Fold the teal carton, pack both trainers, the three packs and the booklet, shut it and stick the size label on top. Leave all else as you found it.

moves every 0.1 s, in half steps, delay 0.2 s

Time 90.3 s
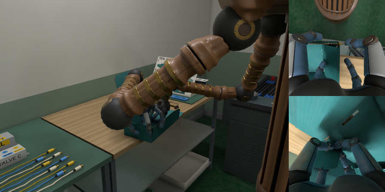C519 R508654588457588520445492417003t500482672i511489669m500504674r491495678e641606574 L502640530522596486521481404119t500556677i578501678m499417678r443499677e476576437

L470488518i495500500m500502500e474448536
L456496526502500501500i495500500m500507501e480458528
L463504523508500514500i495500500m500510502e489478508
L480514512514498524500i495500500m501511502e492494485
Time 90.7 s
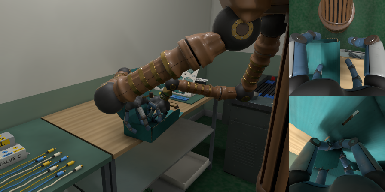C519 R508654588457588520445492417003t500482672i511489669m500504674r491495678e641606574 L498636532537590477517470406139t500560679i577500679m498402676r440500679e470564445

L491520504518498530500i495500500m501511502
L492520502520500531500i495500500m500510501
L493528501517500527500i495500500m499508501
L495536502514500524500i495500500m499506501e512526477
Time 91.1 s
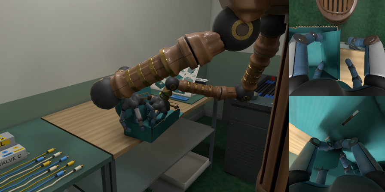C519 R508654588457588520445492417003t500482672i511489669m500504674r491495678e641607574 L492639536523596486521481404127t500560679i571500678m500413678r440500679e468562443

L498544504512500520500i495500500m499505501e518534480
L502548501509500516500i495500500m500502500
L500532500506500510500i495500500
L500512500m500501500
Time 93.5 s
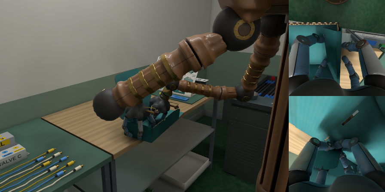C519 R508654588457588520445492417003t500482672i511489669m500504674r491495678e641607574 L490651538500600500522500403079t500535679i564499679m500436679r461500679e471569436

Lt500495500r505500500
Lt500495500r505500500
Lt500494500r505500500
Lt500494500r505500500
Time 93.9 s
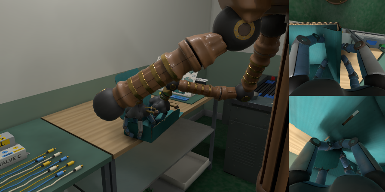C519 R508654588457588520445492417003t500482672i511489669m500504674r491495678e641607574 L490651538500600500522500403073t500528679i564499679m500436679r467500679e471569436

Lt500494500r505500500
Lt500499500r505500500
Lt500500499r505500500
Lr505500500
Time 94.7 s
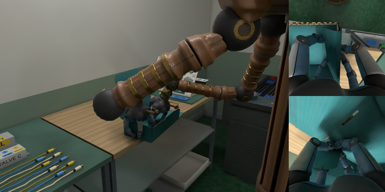C519 R508654588457588520445492417003t500482672i511489669m500504674r491495678e641607574 L490651538500600500522500403068t500523679i564499679m500435679r478500680e471569436

L502498501t500472481i458501484m500541485r538499470
Lt500478484i476502490m499523491r531498476
Lt500475484i482506494m494517494r533498476
Li491507498m493508498r532499476
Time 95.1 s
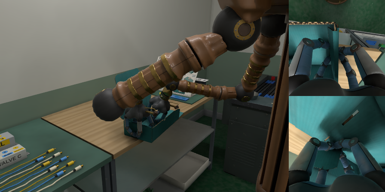C519 R508654588457588520445492417003t500482672i511489669m500504674r491495678e641607574 L489651537500600500523500403032t500513674i538497673m503462673r489502673e471569435

Lt500477487i485502494m498514494r533499477
Lt500476486i487500494m501512494r534501475
Lt500476485m501513493r535501474
Lm499511495
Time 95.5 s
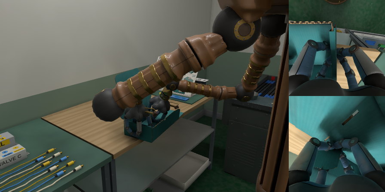C519 R508654588457588520445492417003t500481672i511489669m500504674r491495678e641606574 L489651536500600499523499403015t500509674i526500670m499474670r491499674e471569435

L508498511503500499500t500476483r535501472
Lt500476482
hold
L508502511
L506512510
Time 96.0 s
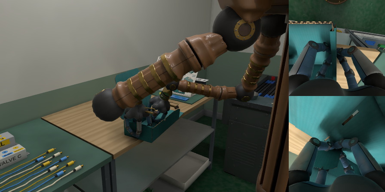C519 R508654588457588520445492417003t500482672i511489669m500504674r491495678e641606574 L489651536500600499523499403012t500508676i524498669m502477669r491499675e471569435

L505520507
L505528507
L505532507m497509495
L506528506t500477483
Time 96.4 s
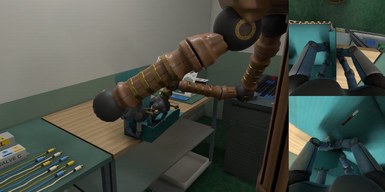C519 R508654588457588520445492417003t500482672i511489669m500504674r491495678e641606574 L489652536500600500523500403011t500507675i523497669m503477669r491498675e471569435

Lm495507497
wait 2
R500522491 L510508507i492504496
R502518492495502504500 L509498509
R510516494495508504500 L506496519500508500500
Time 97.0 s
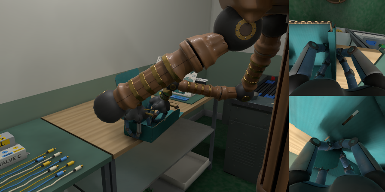C519 R508654588457588520445492417003t500482672i511489669m500504674r491495678e641606574 L488653536500600500523500403009t500507675i522496668m505479667r491498675e471570434

R518516496497516505500 L501496528501516498500m495507496
R522516496497518505500 L499498531501520498500
R521516495495518504500 L498498529503518499500t500482488i493503497m496506497r527502480e494482528
R513516493495512504500 L501498519503512499500t500494496i498501499m499502499r510501494e495486518
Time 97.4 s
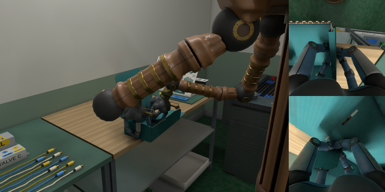C519 R510654589459588522440492420002t500481672i511488669m500504674r491495678e642608572 L488653538500600499518499402009t500507675i522496668m505478668r491498675e471569437

Lt500501500i501500500m500499500r499500500e500496509
L506498506
Lt500500499i502500500m500498500r499499499
Lt500500498i503500500m500497500r499498499
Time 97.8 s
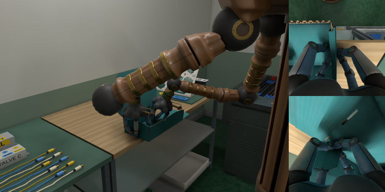C519 R513654590460588525434492426002t500481672i511488669m500504674r491495678e643609569 L487653541500600499509499400012t500510677i523496668m505478668r490499676e470566440

Lt500506499i509501503m499491503r493498500
Lt500523501i521502507m497480507r477499501
Lt500524500i523503509m496477509r471499502
Lt500521501i518503507m497482507r477501502
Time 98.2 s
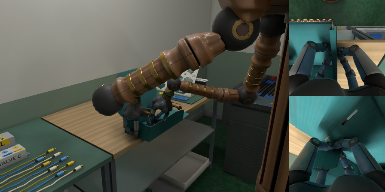C519 R513654590460588525434492425002t500481672i511488669m500504674r491495678e643609569 L487653542500600500509500400020t500513676i527496669m505474669r486500676e470566440

L500500500t500509502i511502504m498488504r490501502
L503498504t500508502i511501502m499489502r494501502
L508498507t500508501i512501501m499488501r493500501
L510498507t500509500i511501500m499489500r491500500
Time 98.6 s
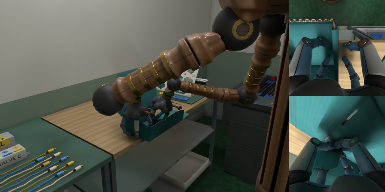C519 R513654590460588525434492425002t500482672i511488669m500504674r491495678e643609569 L487653542500600500509500400069t500539678i550499678m501451678r459500678e470566441

L510496507i505500500m499495500r494500500
L510498510499500502500t500508500i507500500m500493500r492500500
L511500513496500503500i506500500m500494500r493500500
L511502513495500504500t500510500i511500500m500489500r489500500
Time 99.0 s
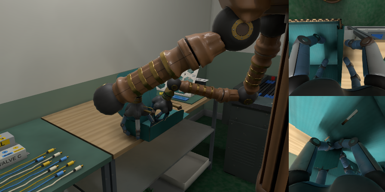C519 R513654590460588525434492425002t500482672i511488669m500504674r491495678e643609569 L489652544500600500509500400090t500549679i562500679m500439679r451500679e470566442

L511502513494500506500t500506500i506500500m500494500r494500500
L510502510495500504500t500509500i509500500m500491500r491500500
L510502507496500503500t500510500i510500500m500490500r490500500
L505508503i507500500m500493500
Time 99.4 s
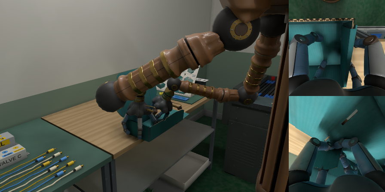C519 R513654590460588525434492425002t500482672i511488669m500504674r491495678e643609569 L491652547497600497509497400109t500559679i571500679m500430679r441500679e471566449

L503514499499500502500m500497500
L502520496
L502528496i504499500
Lm500497501
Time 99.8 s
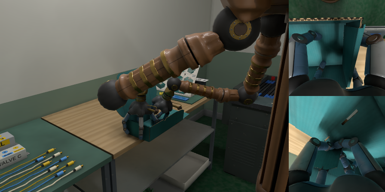C519 R513654590460588525434492425002t500482672i511488669m500504674r491495678e643609569 L492653548496600495509496401124t500568679i576501679m500425679r432500679e472566451

Li505498501
L504524497
Li506497502m500495502
R498514492t500512493i484512489m500470475r536505470
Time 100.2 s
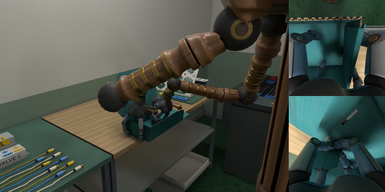C519 R513654590460588525434492425002t500482672i511488669m500504674r491495678e643609569 L492654548498600498509498400124t500569679i576502677m500425678r432500679e472567449

R494494494494500499500t500507496i490512494m500477482r530505477 Li507496502m501494502
R487474495488500496500t500504498i495512498m500482487r525505482 Lm501493501
R480456496488516498500t500502500i498512500m499485490r521505486 Li508495502m501492501
R475448496488532501500t500501500i499512501m499487492r518505488 Li508494502
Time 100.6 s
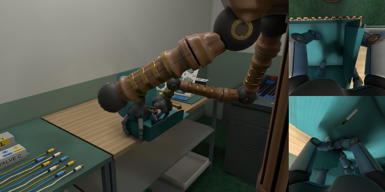C519 R512654590462589524434492425003t500481672i512488669m501504674r491495678e641609570 L492653548498600498509499400123t500569679i576502678m500426678r432500679e472567449

R476448498486544504500t500501500i498511499m498488493r516505490 Lm501490502
R475464505486546508500t500500499m497489493r515504490 Li508495501m501490502
R478482506489538508500t500499500i494508496m497490493r514503491 L506526497m501490502
R485490506492526507500t500498501r513503492 Li509496501m501490501
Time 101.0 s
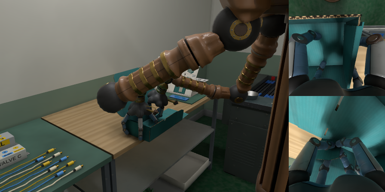C519 R507646590468592522420486442007t500479674i519491674m503506676r492497678e630608571 L491653548498600499509499400124t500569679i577500679m500425678r432500679e472567448

R494492503495514504500t500501501i496510499m497489494r514503492
Rt500501500r513503492 Li508499501
hold
Rt500501500m496489494r514503492 Lm502492500
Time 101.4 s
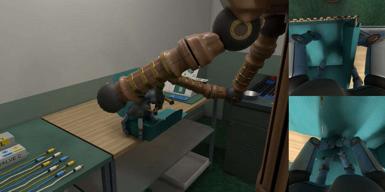C519 R504644591470593522410480461008t500478675i519489673m504506676r492497678e625608570 L491653548499600499509499400126t500569679i579498679m499423679r432500679e472567449

Ri496511499 Li508500500
Li508501500
R500496500t500501500i495511499r515503492
Rt500503499i493511497m496487492r517503490 Li508501501m502492501
R512492499508482498500t500510495i483511491m496476484r527503481 Li507502501
R525488500516458495500t500515491i475511485m496469477r534503473e532494520
R533482502520446493500t500508495i482509490m496476483r527503480e542488532
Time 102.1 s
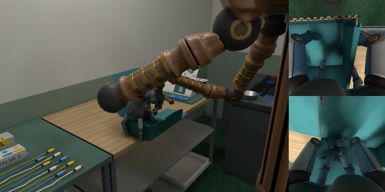C519 R504644591470593522410480461007t500479675i519489674m504505677r492497679e625607570 L491653548499600499510499400126t500569679i579498679m500423679r432500679e472567449

R536480506521442491500t500503498i490507495m496483489r519502488e539480542 Li507502501
R535474507522442489500t500501500i498504499m498493496r508501496e535470553 Li506503501
R534466509521444486500t500499501i502501501m499500500r499500500 Li506504501
R534460509519444485500t500499500i503500501m499501500r498500500 Li506505501
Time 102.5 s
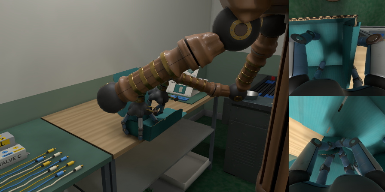C519 R510642591467592522430492429004t500482674i516490673m505505677r493498678e633605576 L491653549498600499510500401127t500569679i580497679m500422679r432500679e472567448

R533456511518446487500t500499503i503510505m496507501r496502500
R546454511512452491500t500496504i508510505m496507501r496502499 Li506506501m502493500
R564456508505458496500t500498501i500508500m496499497r503502495
R578464504497464501500t500499501i501502501m498504501r497501500 Li505506501
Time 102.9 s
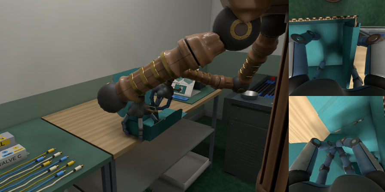C519 R517634594466591523465511407009t500479676i519492675m504508678r490498679e640596589 L491653549499600499510499401127t500569679i580498679m500422679r432500679e472567449

R584476500492472502500t500505501i495500501m499502501r498501501 Li505506501
R580488496485502506500t500508501i494500501m499501501r498501501 Li505507501m502493501
R574498490479540509500t500507497i491500495m499489495r511500495
R565506485476562510500t500502500i499500500m499500500r500500501 Li505507501m502494501
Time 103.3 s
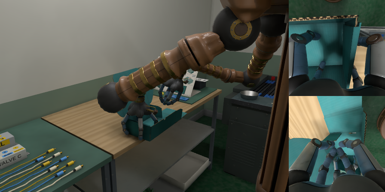C519 R532626594461591514491512401015t500478679i521500679m501513678r487500678e659590594 L491653549499600499511499401127t500569679i579498679m500422679r432500679e472567449

R559512484477568508500t500504501i498500501m499501501r500501501 Li505507501
R554516484477570508500t500503501i500500502e538528434
R552516485479570509500t500505500i496500501m499498500r502501500e548498474 Li505508501
R553516486479568509500t500506500i495500500m500495500r505500500e551478498
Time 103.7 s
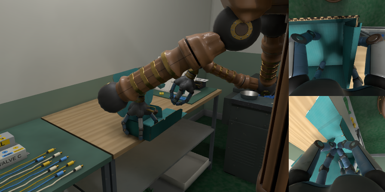C519 R547626592459590516454494411008t500484679i517500678m501512678r488499679e673600575 L491653549499600499511499401127t500569679i579499679m500423679r432500679e472567449

R553516486477566508500i495500500m500494500e549474506
R552514485477566508500t500506499i494500499m499494499r506500499e546472507
R550514484479566509500i493500499m499494498e542472507 Li505508501
R533508489485544506500t500508496i491500496m499490495r510500495e527482505
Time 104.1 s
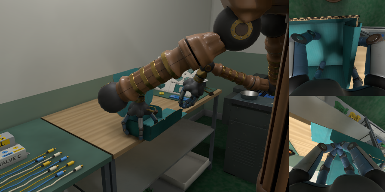C519 R559630589461590522417477449003t500489681i514500680m501512681r488500681e686597572 L491653549499600499511499401126t500569679i579499679m500423679r432500679e472567449

R512502495492516502500t500516491i481500488m500478487r521499487e507494504 Lm502493500
Rt500524485i470500479m500467478r532499478e498500504 Li505509501
Rt500530479i462500469m500459467r541499468
R501500498i462500470m499459468
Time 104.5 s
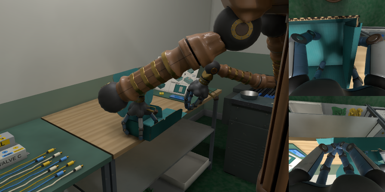C519 R566632587464590525407468481001t500490681i511500680m500510681r489501681e692592572 L491653549499600499511499401126t500569679i579499679m500423679r432500679e472567449

R500504500
R487536507504500497500e489482537
R471570516505500496500e473460579
R458564532491496500500e467446594
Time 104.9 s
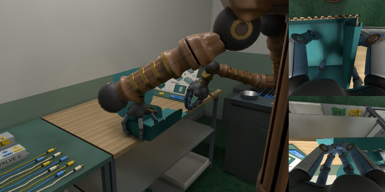C519 R566632587464590524407468481000t500492680i510500679m501509680r491501680e692592573 L491653549499600499511499401126t500569679i579499679m500423679r432500679e472567449

R450534546473494504500e468452580 Lm502494501
R441510550461492504500e457468563 Li505509500
R433498543456492501500
R430494528461492492500
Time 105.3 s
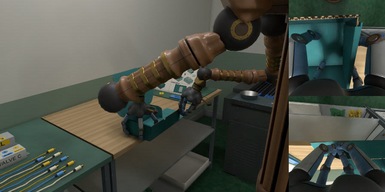C519 R558644594465592517407468482000t500492680i510500679m501509680r491501680e686583590 L491653549499600499511499401126t500569679i579500679m500423678r432500679e472567449

R431496510467494485500 Li504509501
R433496493476496478500
R438496476487496473500
R442496464500496470500
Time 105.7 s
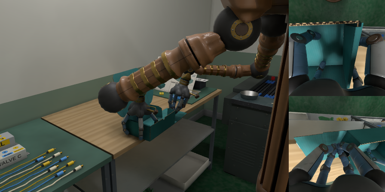C519 R543644599471595487406469486000t500492680i510500679m501509680r490501680e667579602 L492654549499600499511499401126t500569679i579500678m500423679r432500679e472567449

R448496449511498472500e376472528 Lm502492501
R455496432520500476500e384476517
R473498424526500487500e417490503
R490496426524500497500t500528480i463500471e451502494
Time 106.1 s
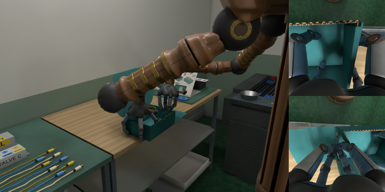C519 R531644592493598484402490485000t500492680i510500679m501509680r490501680e640574610 L491654549499600499511499401126t500569679i579500678m500424679r432500679e472567449

R505474453513500505500t500522485i470500478m499468476r532499476 Lm502492501
R513450484501500512500t500511493i484500490m499484489r516499489 Li503509502
R522436510492500519500t500496499i502500499m499503498r497499498
R531432523490500522500t500499499i499500500m499500499r501499499e586490510
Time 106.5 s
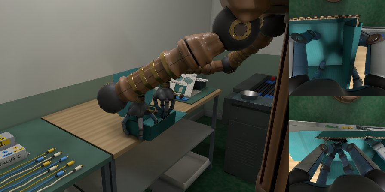C519 R528641579497600499401497484000t500492680i511500679m501509680r490501680e629573611 L491654549499600499511499401126t500569679i580500678m500423679r432500679e472567449

R543452546488500526500t500495499i503500499m500505499r496500499e608462522
R553478570487500525500t500499499i500500499m500501499r500500499e628450520
R560494583484500525500t500494499i505500499m500506499r495500499e635472494
R563500584482498524500t500498500i501500500m500502500r499500500
